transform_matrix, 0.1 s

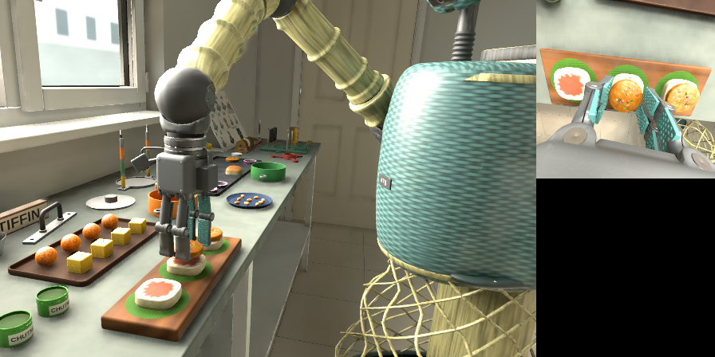R 663 252 72, 0 0 -100, -52 -85 0, 51. Camera 640 855 331, -17 -95 -24, -99 16 5
matrix: 0.855 -0.519 -0.002 0.663 -0.519 -0.855 -0.004 0.252 0.000 0.004 -1.000 0.072; gripper: 0.051

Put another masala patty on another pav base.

matrix: 0.855 -0.519 -0.001 0.664 -0.519 -0.855 -0.005 0.251 0.001 0.005 -1.000 0.064; gripper: 0.049
